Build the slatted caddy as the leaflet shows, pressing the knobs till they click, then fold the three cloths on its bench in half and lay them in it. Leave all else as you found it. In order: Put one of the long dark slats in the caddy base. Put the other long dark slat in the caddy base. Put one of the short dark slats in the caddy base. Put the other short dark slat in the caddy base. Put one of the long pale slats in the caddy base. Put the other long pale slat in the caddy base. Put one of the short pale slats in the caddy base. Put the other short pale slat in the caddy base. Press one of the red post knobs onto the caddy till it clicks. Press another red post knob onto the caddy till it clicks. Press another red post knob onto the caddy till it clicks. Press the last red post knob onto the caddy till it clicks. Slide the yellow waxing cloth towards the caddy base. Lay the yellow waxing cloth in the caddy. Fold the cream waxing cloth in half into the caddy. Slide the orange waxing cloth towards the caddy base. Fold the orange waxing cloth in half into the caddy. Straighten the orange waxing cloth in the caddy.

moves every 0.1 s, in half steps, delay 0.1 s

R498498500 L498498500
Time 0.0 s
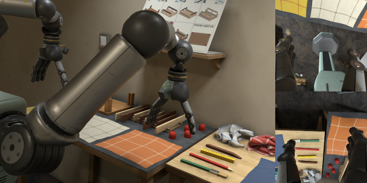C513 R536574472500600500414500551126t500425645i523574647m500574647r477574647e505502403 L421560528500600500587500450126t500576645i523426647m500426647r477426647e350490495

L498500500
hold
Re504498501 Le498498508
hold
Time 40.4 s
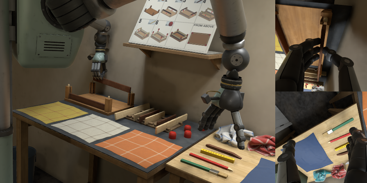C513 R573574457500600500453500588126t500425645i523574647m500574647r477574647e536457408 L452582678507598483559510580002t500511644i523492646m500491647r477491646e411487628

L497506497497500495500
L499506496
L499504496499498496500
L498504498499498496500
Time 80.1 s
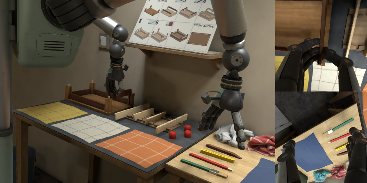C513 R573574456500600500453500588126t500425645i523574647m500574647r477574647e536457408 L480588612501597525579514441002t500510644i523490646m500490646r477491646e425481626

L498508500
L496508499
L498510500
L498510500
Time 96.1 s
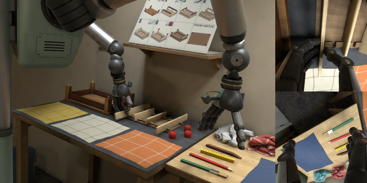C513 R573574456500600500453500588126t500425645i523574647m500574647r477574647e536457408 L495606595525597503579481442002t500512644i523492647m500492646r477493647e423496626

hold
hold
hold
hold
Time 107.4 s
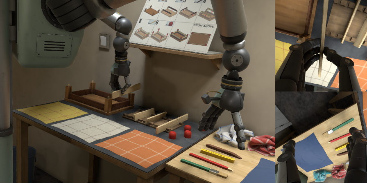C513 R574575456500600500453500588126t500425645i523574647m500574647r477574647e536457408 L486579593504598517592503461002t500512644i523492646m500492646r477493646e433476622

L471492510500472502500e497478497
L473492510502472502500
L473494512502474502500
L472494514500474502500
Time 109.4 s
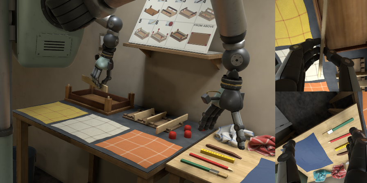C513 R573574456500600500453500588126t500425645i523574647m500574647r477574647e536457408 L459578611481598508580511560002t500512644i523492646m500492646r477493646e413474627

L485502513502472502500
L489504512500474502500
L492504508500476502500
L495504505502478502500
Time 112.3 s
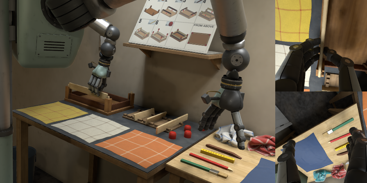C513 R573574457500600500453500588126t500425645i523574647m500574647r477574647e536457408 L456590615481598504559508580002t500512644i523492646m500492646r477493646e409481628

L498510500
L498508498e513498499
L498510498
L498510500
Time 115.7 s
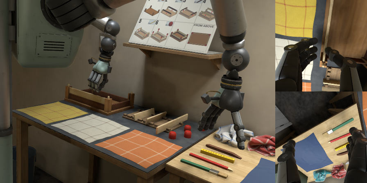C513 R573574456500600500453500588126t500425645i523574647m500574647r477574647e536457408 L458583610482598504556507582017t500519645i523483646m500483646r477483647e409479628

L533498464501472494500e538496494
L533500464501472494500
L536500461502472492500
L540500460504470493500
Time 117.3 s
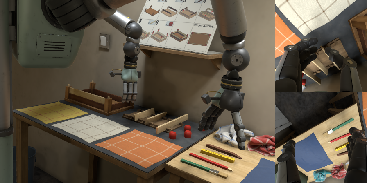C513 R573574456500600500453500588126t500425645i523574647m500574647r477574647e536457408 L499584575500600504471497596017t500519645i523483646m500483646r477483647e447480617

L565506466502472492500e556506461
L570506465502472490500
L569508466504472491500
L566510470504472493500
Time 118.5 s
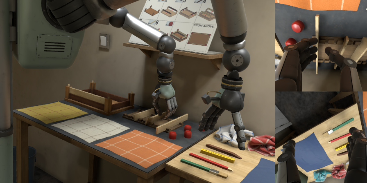C513 R574575456500600500453500588126t500425645i523574647m500574647r477574647e535457408 L541596559510599513419500559017t500519645i523483646m500483646r477483647e478493587

L514526503
L503514503
L498504502
hold
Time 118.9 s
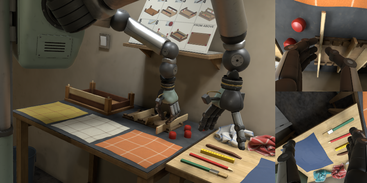C513 R574575456500600500453500588126t500425645i523574647m500574647r477574647e535457408 L543599560510599514419500558017t500519645i523483646m500483646r477483647e479496585

hold
hold
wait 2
L498496502
hold
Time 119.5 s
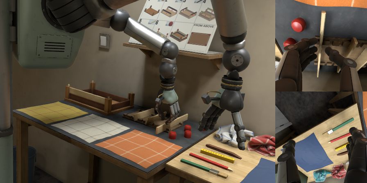C513 R574575456500600500453500588126t500425645i523574647m500574647r477574647e535457408 L543599560510599514419500559017t500519645i523483646m500483646r477483647e479496585

L498498502
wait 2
L498500502
L500504502
L502508502
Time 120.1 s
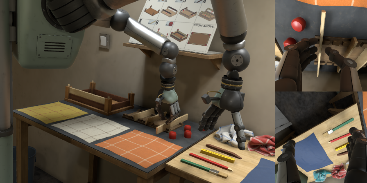C513 R574575456500600500453500588126t500425645i523574647m500574647r477574647e535457408 L543599560510599514419500559017t500519645i523483646m500483646r477483647e479496585

L502510502498502498500
L500510502
L498508502e506504491
L498508502e507502489
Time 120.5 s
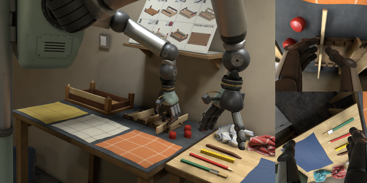C513 R574575456500600500453500588126t500425645i523574647m500574647r477574647e535457408 L544602560511599513419501559017t500519645i523483646m500483646r477483647e480497584

L498510500
L496512499
L498510502
L498508502
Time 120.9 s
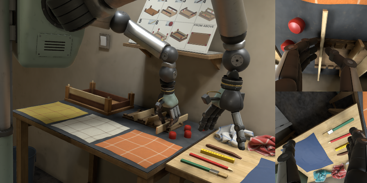C513 R574575456500600500453500588126t500425645i523574647m500574647r477574647e536457408 L544605560511599513419501559017t500519645i523483646m500483646r477483647e480498583

L496506499
L498502500
hold
hold
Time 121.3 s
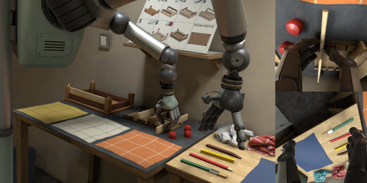C513 R574575456500600500453500588126t500425645i523574647m500574647r477574647e536457408 L544606560511599513419501559017t500519645i523483646m500483646r477483647e480499583

Lt500499500r500501500
Lt500496500i500504500m500503500r500504500
Lt500495500m500504500r500505500
Lt500495500i500504500r500505500
Lt500495500i500505500m500504500r500505500
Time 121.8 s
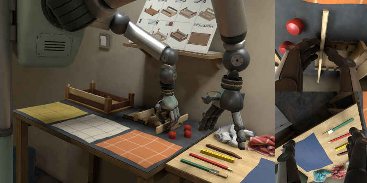C513 R574575456500600500453500588126t500425645i523574647m500574647r477574647e536457408 L544606560511599513419501559010t500515645i523486646m500486646r477487647e480499583

Lt500495500m500504500r500505500
Lt500495500i500505500r500505500
Lt500500499i500505500m500504501r500501500
Lt500498499i500501500m500500501r500502499
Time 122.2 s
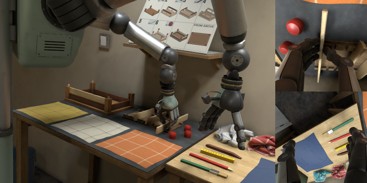C513 R574575456500600500453500588126t500425645i523574647m500574647r477574647e536457408 L544606560511599513419501559005t500512646i523490647m500489646r477490647e480499583

L496500501t500488495i500505498m500505498r500507497
Lt500478489i500509495m500509495r500512495
Lt500473485i500513494m500512494r500515494
Lm500512494r500515493
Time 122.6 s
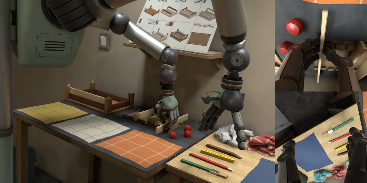C513 R574575456500600500453500588126t500425645i523574647m500574647r477574647e536457408 L544606560511599513419501559002t500511645i523491646m500490646r477491647e480499583

Li500513494
hold
hold
L496480499
L496460499
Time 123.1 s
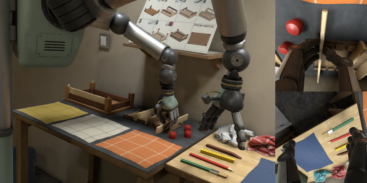C513 R574575456500600500453500588126t500425645i523574647m500574647r477574647e536457408 L544606560511599513419501559002t500510644i523491646m500491646r477491647e480498584

L496446499
L492444498
L488452499
L481464502500504502500
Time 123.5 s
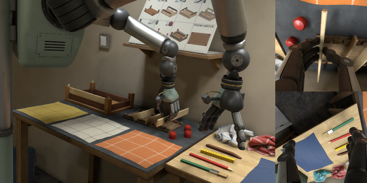C513 R574575456500600500453500588126t500425645i523574647m500574647r477574647e536457408 L544596560511599513419501559002t500510644i523491646m500491646r477491647e479493586

L469472509
L460472515500504500500
L448476521500504500500e470476542
L439478525500504500500
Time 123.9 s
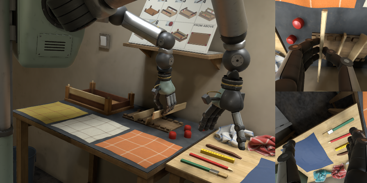C513 R574575456500600500453500588126t500425645i523574647m500574647r477574647e536457408 L538589561511599513421501561002t500510644i523491646m500491646r477491647e475489592

L432480530500506500500
L429480533
L427482535500504500500
L424484536500504500500
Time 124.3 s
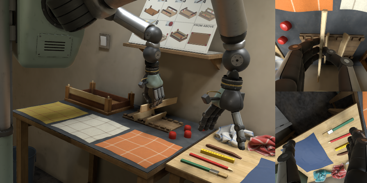C513 R574575456500600500453500588126t500425645i523574647m500574647r477574647e536457408 L524585568512599512423501564002t500510644i523491646m500491646r477491647e465485603

L424486538500504502500
L425488540500506502500e437488543
L429490541e433488542
L434490538500504500500e437494535
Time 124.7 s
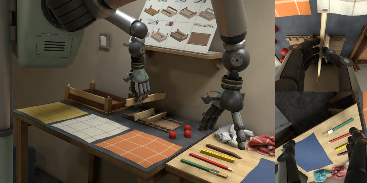C513 R574575456500600500453500588126t500425645i523574647m500574647r477574647e536457408 L508582576512599512426501567002t500510644i523491646m500491646r477491647e451482615

L440492540500508500500e430496535
L444494541500512500500t500476487m500513494e429498531
L446494541500516500500
L445494543500518502500
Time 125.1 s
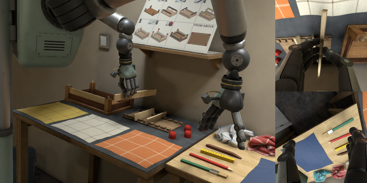C513 R574575456500600500453500588126t500425645i523574647m500574647r477574647e536457408 L494580586513599510431502573002t500510645i523491646m500491646r477491647e431481624

L445492545500518500500
L444492547500518500500
L446494547500518500500
L446494547500518500500
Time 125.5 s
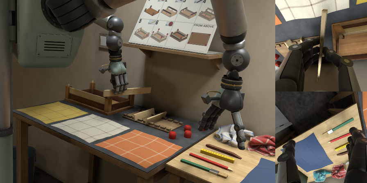C513 R573574456500600500453500588126t500425645i523574647m500574647r477574647e536457408 L482579596515599508442502582002t500510645i523491646m500491646r477491647e411482628

L448494548500518500500
L451496546500518500500
L452496547500518500500
L452496547500518500500
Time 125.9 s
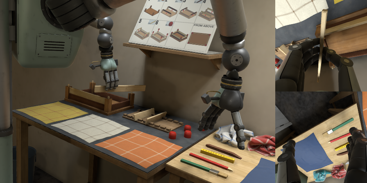C513 R573574457500600500453500588126t500425645i523574647m500574647r477574647e536457408 L471578607516599506454502589002t500510645i523491646m500491646r477491647e392485628

L454496547500518500500
L459496544500518500500
L464496543500518500500
L466498541500520500500
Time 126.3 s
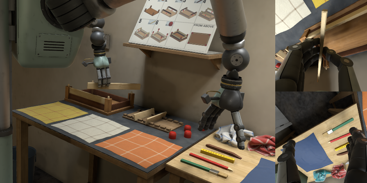C513 R573574457500600500453500588126t500425645i523574647m500574647r477574647e536457409 L462578618517599503467503594002t500510645i523491646m500491646r477491647e378488625

L468498540500524500500
L473498539500526500500
L476498542500526500500
L478498544500528500500
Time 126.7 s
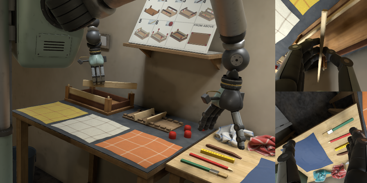C513 R573574457500600500453500588126t500425645i523574647m500574647r477574647e536457409 L455578627517599500484503599002t500510645i523491646m500491646r477491647e371490622

L482498543500528498500
L484498545500528498500
L485498546500528500500
L489498547500526500500
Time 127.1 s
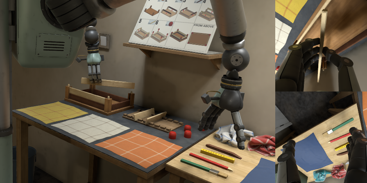C513 R573574457500600500453500588126t500425645i523574647m500574647r477574647e536457409 L452578636517598496503503600002t500510645i523491646m500491646r477491647e370490622

L493498548500526500500
L497498551500528500500
L499496549500528498500
Re501498504 L501496549500528498500e538486513
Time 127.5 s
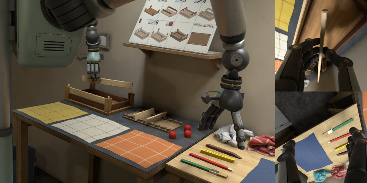C513 R573574457500600500453500588126t500425645i523574647m500574647r477574647e536457409 L450578647516598492524504597002t500510645i523491646m500491646r477491647e374489623

L505498550502528500500
L510498556502526500500
L512504556500526500500
L519504562500526498500
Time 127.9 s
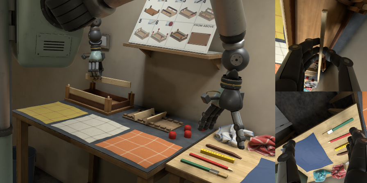C513 R573574457500600500453500588126t500425645i523574647m500574647r477574647e536457409 L451578659514598489544504590002t500510645i523491646m500491646r477491647e383486626

L523506554500524500500
L523506544502520500500
L520508531
L514508520
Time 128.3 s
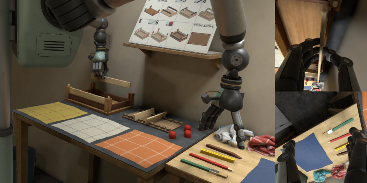C513 R573574457500600499453500588126t500425645i523574647m500574647r477574647e536457409 L456580671512598486559505580002t500510645i523491646m500491646r477491647e400485628

L505504507
L500498500t500477487m500514493
L498498498500500500500
hold
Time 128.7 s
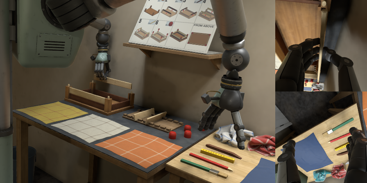C513 R573574457500600500453500588126t500425645i523574647m500574647r477574647e536457409 L458581674512598486560504580002t500510645i523491646m500491646r477491647e405486628

hold
hold
hold
L497496495
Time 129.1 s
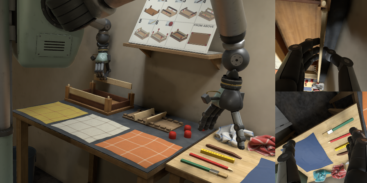C513 R573574457500600500453500588126t500425645i523574647m500574647r477574647e536457409 L458581674512598486560504580002t500510645i523491646m500491646r477491647e406486628

hold
hold
L499498496
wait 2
L498500498
L498502498500502500500
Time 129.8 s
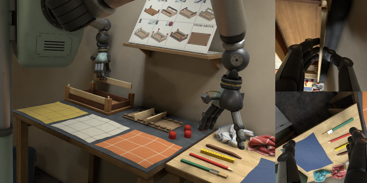C513 R573574457500600500453500588126t500425645i523574647m500574647r477574647e536457409 L458581674512598486560504580002t500510645i523491646m500491646r477491647e405486628

L499506496
L497506495
L497506497
L498506498
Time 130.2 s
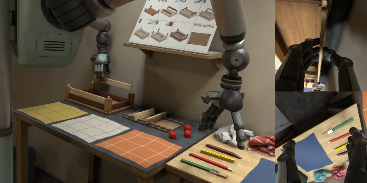C513 R573574457500600500453500588126t500425645i523574647m500574647r477574647e536457409 L458583674511598486561504579002t500510645i523491646m500491646r477491647e405487628

L498506498
L498506498
L498506498500502500500
L499506496
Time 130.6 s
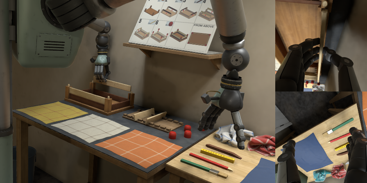C513 R573574457500600500453500588126t500425645i523574647m500574647r477574647e536457409 L458585674512598486561504579002t500510645i523491646m500491646r477491647e406487628

L499506496
L498506498
L498504498
L498506498
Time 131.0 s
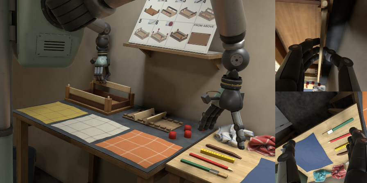C513 R573574457500600500453500588126t500425645i523574647m500574647r477574647e536457409 L458587673511598486561505579002t500510645i523491646m500491646r477491647e406488628

L498506498
L498508498
L498508498
L498508498
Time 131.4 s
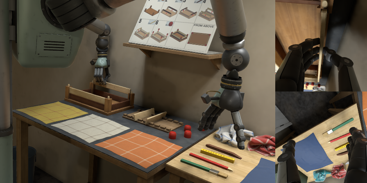C513 R573574457500600500453500588126t500425645i523574647m500574647r477574647e536457409 L458589673511598486561505579002t500510644i523491646m500491646r477491647e407489628

L498508498
L498508498
L500508498
L500510498t500477489i500514494
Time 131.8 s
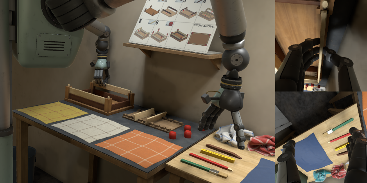C513 R573574457500600500453500588126t500425645i523574647m500574647r477574647e536457409 L458591674511598486561505579002t500510644i523491646m500491646r477491647e408490628

L498508498
L498508498
L498510498
L498510498
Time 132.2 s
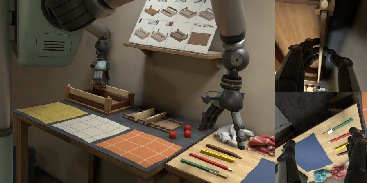C513 R573574457500600500453500588126t500425645i523574647m500574647r477574647e536457409 L458594673511598486561505579002t500511645i523491646m500491646r477491647e409492628

L498506498
hold
hold
Lt500482491i500511495m500511494r500511495
Lt500494498i500504499m500504499r500504499
